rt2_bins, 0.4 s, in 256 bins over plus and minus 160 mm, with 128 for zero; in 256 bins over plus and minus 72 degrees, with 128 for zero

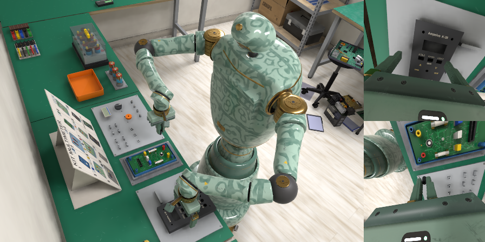R 421 -97 898, 0 -1 -100, 100 -4 0, 11. L 514 268 854, 0 0 -100, -4 -100 0, 110. Base. Camera 881 688 1953, -40 -55 -73, -85 52 8

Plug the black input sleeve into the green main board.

0 136 180 116 128 128 128 255 128 128 128 128 128 128 0 128 128 128
